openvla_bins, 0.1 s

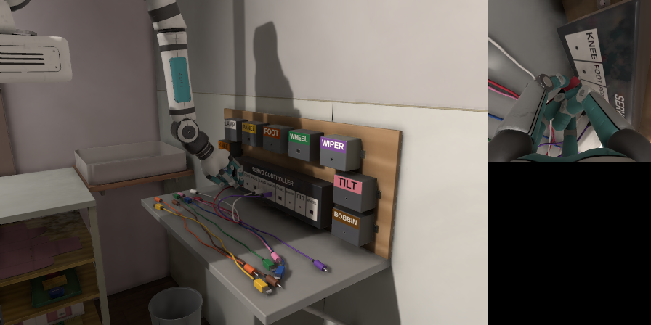R -29 68 1144, 58 65 49, 67 -4 -74, 12, tips 0 -14 148, -20 6 99, 9 14 147, -5 10 145, 9 3 130. Base. Camera 415, -2 -97 -24

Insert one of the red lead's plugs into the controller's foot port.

128 128 128 128 128 128 0 128 128 128 128 128 128 128 128 128 128 128 128 128 128 128 128 128 128
